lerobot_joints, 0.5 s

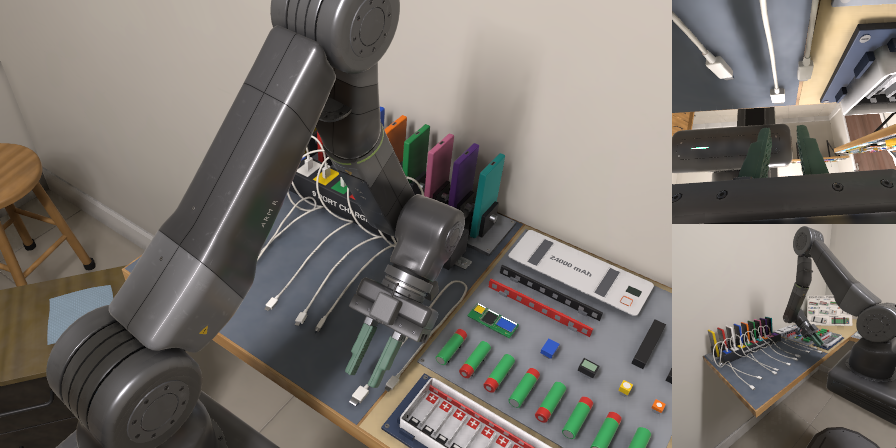R joints 6 56 98 -6 76 -4, 331 -115 56, -77 -3 -64, 4 -100 0, 27. Torso joints 528. Base. Camera -119 -424 836, 58 46 -67, 60 -80 -2
{"j1.pos": 5.6, "j2.pos": 55.7, "j3.pos": 97.9, "j4.pos": -6.2, "j5.pos": 76.2, "j6.pos": -3.7, "grip.pos": 24, "t1.pos": 528.2, "forward.pos": 0.0, "left.pos": 0.0, "turn_left.pos": 0.0}

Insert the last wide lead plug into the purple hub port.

{"j1.pos": 5.4, "j2.pos": 58.0, "j3.pos": 97.0, "j4.pos": -5.6, "j5.pos": 74.7, "j6.pos": -3.3, "grip.pos": 24, "t1.pos": 528.2, "forward.pos": 0.0, "left.pos": -0.1, "turn_left.pos": 0.0}
